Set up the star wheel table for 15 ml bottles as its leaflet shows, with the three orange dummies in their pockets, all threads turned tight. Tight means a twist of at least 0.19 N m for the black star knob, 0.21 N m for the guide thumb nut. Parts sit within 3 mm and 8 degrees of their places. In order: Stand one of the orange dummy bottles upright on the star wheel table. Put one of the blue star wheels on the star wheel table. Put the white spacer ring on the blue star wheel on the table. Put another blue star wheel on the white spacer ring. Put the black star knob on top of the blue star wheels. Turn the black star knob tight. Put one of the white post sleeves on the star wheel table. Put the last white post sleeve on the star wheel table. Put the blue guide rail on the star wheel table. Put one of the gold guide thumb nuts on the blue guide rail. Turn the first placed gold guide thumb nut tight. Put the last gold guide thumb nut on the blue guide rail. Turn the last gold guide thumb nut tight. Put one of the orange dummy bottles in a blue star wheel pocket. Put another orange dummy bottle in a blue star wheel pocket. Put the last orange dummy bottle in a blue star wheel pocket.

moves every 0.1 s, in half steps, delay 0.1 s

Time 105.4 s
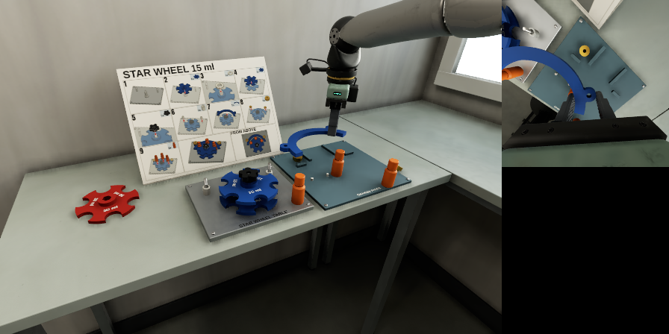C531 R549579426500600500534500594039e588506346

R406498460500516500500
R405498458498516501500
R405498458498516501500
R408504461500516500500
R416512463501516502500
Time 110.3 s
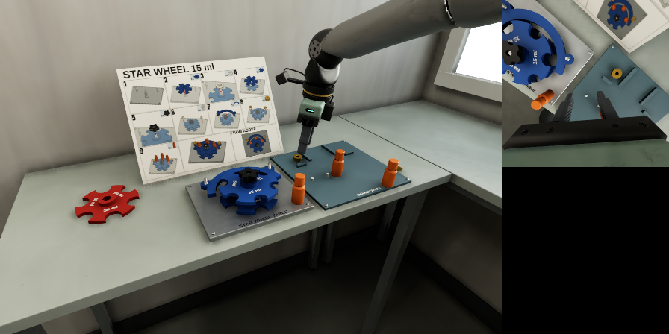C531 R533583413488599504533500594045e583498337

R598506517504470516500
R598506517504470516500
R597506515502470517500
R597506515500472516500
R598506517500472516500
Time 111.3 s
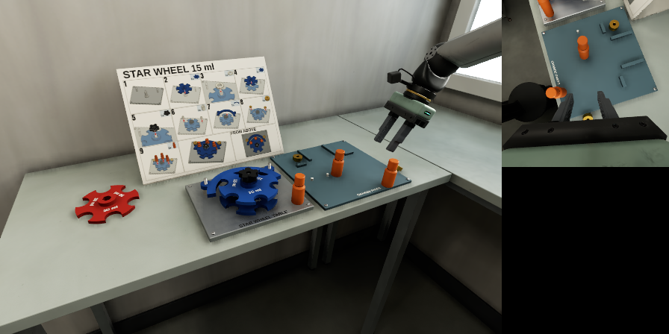C531 R587587422458590490478500598045e627497345

R562536510497480511500
R537548505497488506500
R515546503
R505536502
R500520500
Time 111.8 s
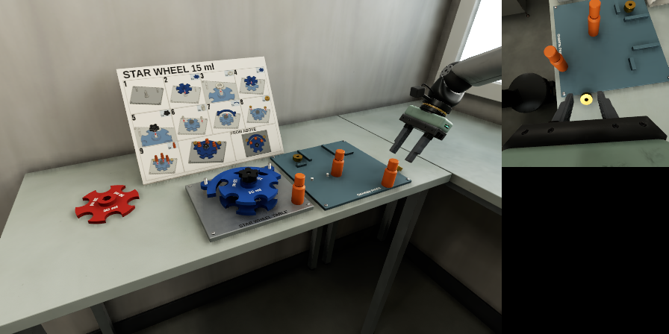C531 R599597424453587482465501594045e637509352

R500506500
hold
hold
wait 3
R500512500
R497524499502500499500
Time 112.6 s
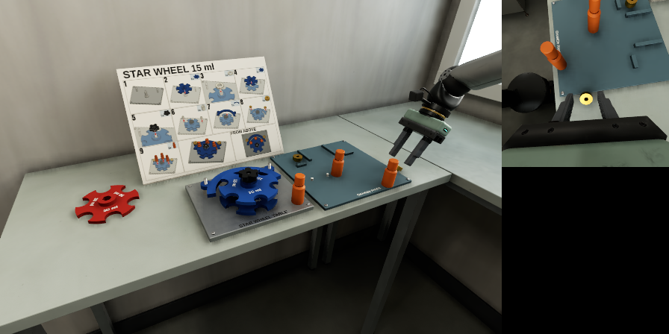C531 R599599424453587482466501594045e637510353

R497530499
R500528500
R501520502
R500510500
R499504498
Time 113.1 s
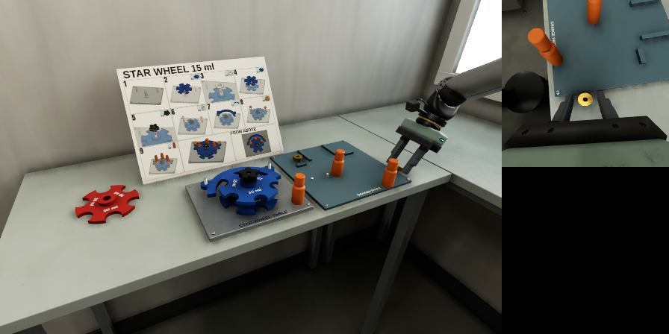C531 R599605424454587483466500594045e638513354

hold
hold
R500500500500500500460
R500500500500500500460
R500500500500500500460
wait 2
R500500500500500500474
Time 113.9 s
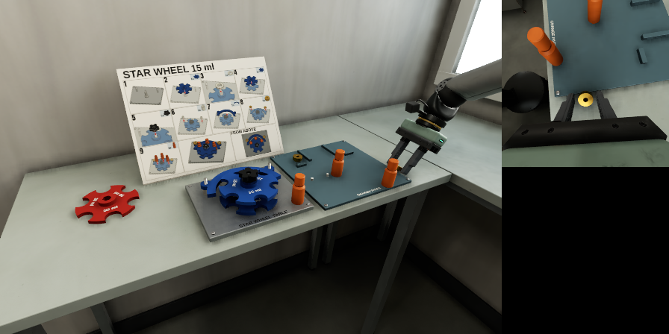C531 R599606424454587483465500594026e638513354

hold
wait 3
R500482500
R498462501
R493434499502498499500
R480416497501496497500
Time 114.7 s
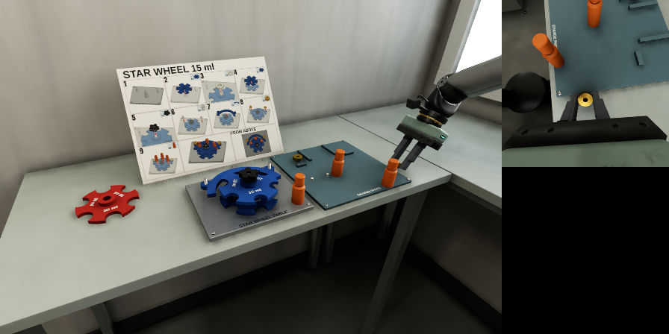C531 R599602424454587483466500594026e637511353

R452416492502492492500
R426434490503488489500
R409462488506484485500
R404484486508484485500
R397494486508484486500
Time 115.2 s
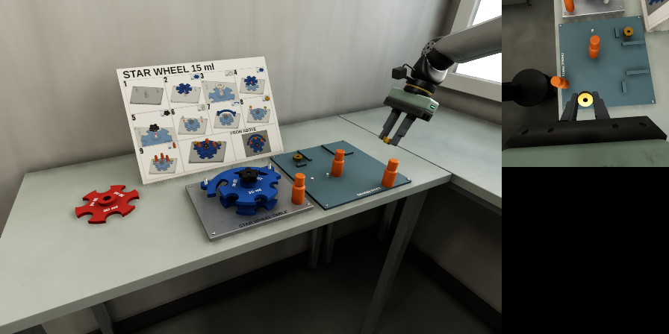C531 R587584422461590482459500591026e626502349

R397496486508484486500
R397498486508484486500
R397498486508482486500
R398498487510482485500
R397498486511484487500
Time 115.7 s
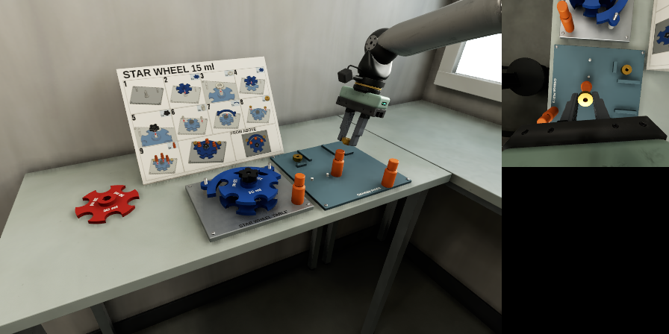C531 R556582418478596485443500582026e607502348

R397496486511484487500
R398496487511484487500
R397498486511482487500
R398498485512484489500
R409506488510486490500
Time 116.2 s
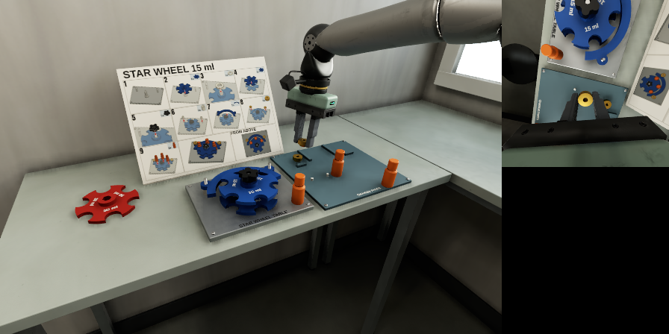C531 R530582414491599492432500573026e585509346

R427516492510488493500
R451528494507492496500
R473534496504496498500
R488536500502498499500
R496532500
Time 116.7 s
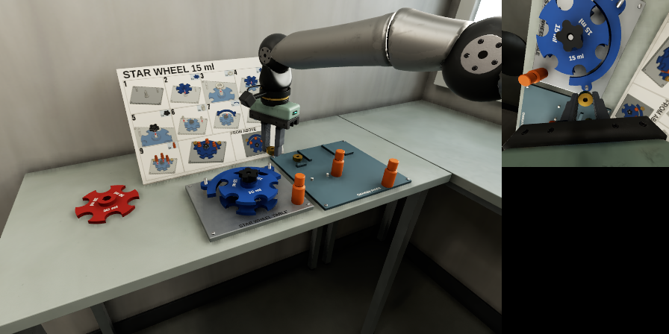C531 R510587411499600500424500565026e571519345

R500518500
hold
hold
hold
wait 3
R500504500503500496500
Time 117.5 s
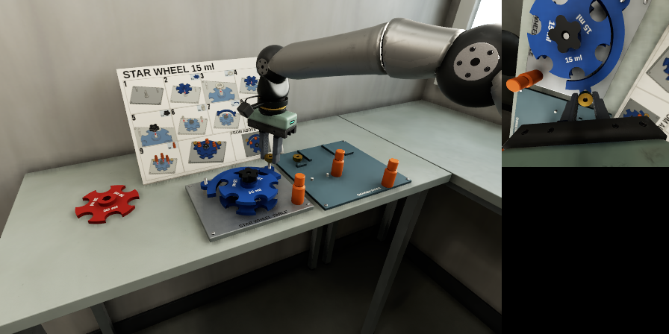C531 R510591411499600500424499565026e571520345

R500510500503500494500
R499514498
R500514500502500499500
R500512500
R500512500
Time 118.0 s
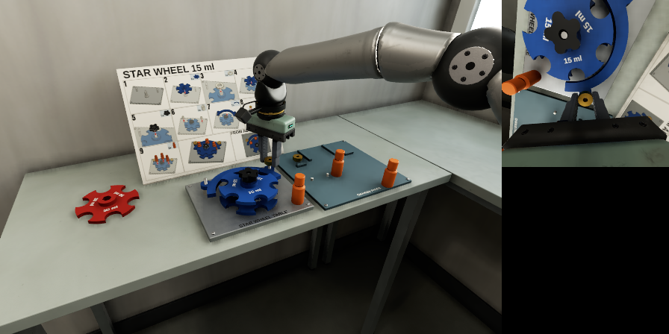C531 R509594411502600502424500565026e569521345

hold
hold
R500502500499522498500
R500502500499548498500
R500502500500578500500
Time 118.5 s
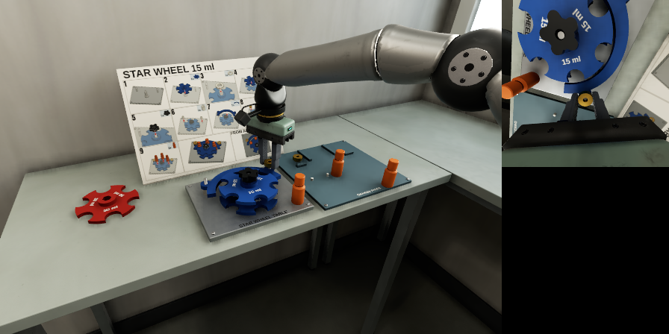C531 R509595411503600502428500570026e569522345

R502502499500602500500
R502502499500614500500
R502502499500616500500
R502502499499616498500
R502502499499616498500
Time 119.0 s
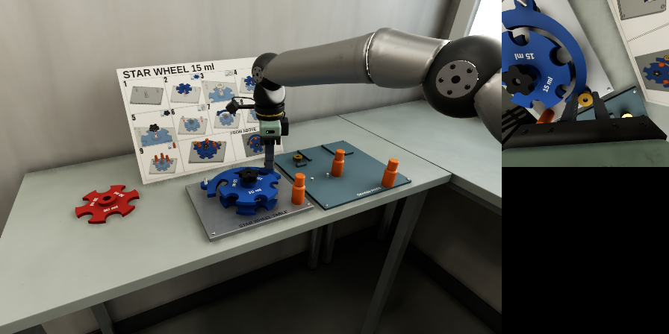C531 R509595411503600499513500599026e566523343

R501502497500618500500
R501502497500618500500
R501502497500616500500
R501502497500616500500
R501502497498616501500
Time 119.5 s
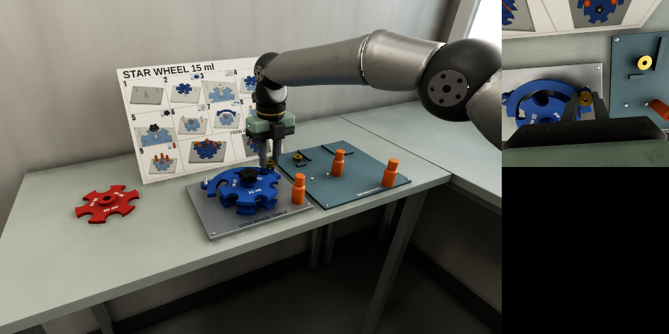C531 R509595411501600497590500543026e563524342

R501502497498618501500
R501502497500618500500
R499502498500616500500
R499502498500616500500
R499502498500616500500
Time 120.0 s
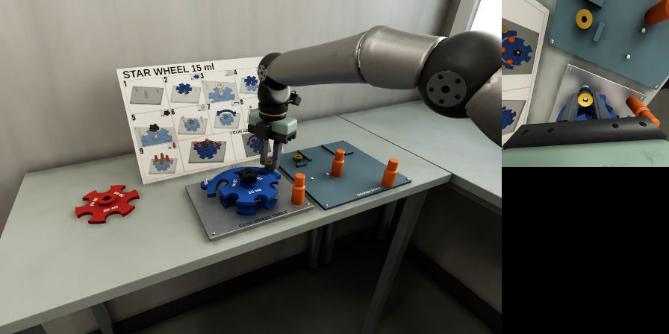C531 R509595411498600498571501430026e561521339

R499502498500618500500
R499502498500618500500
R499502498500616500500
R499502498500612500500
R499502498500590500500
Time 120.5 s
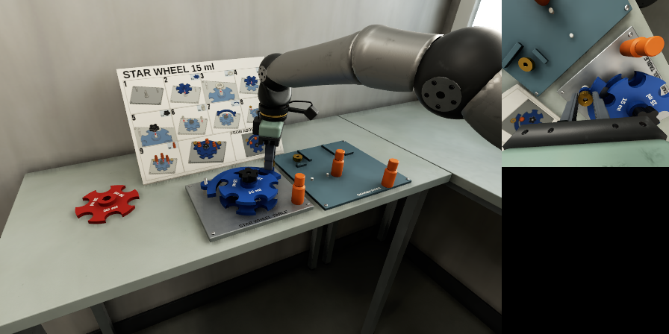C531 R509595411497600501469501405026e557520334

R499502498500560500500
R499502498500530500500
R499502498500510500500
hold
hold
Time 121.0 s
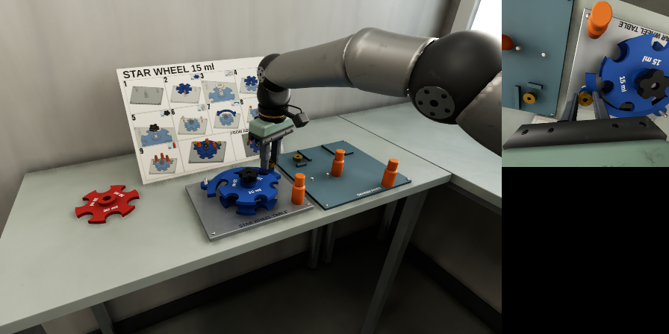C531 R509595411498600503427501431026e555521333

R499502498500498500512
hold
hold
hold
R501500502500488500500
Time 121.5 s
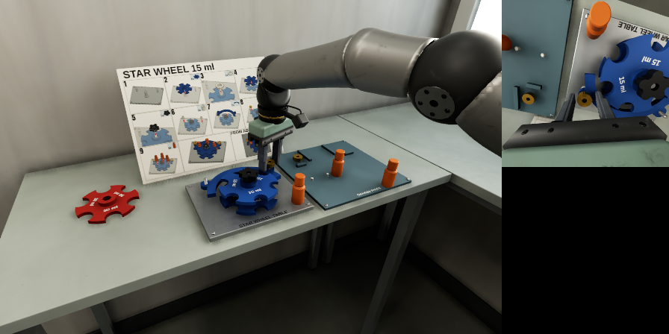C531 R509596411498600503428500431038e555521332

R500500500500468500500
R500498500500440500500
R500498500500410500500
R501500502499390498500
R500500500499384498500
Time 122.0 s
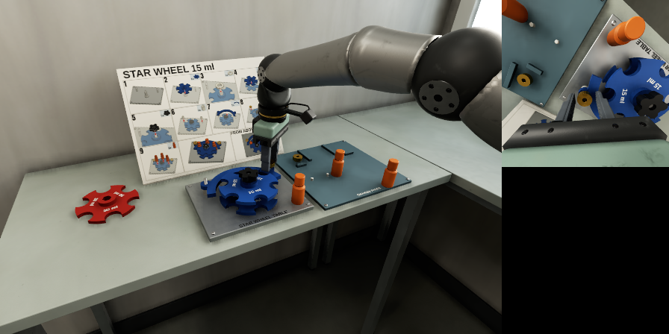C531 R509595411498600502455501411038e557520334

R500500500499384498500
R500498500499384498500
R500498500500384500500
R500500500502384499500
R500500500502384499500
